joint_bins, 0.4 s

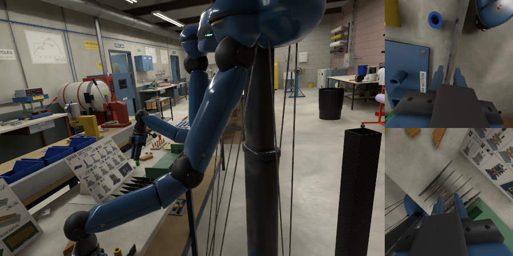R joints 31 -2 120 17 -106 -50, 423 -350 1002, 31 15 -94, 43 -90 0, 26. L joints 5 23 60 0 -82 -125, 561 259 836, -1 0 -100, -86 50 1, 28. Torso joints 796. Base. Camera 367 844 1434, -22 -94 -25, -97 24 -9

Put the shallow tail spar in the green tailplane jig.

128 128 128 128 128 128 70 127 137 95 128 152 129 75 128 128 128 128
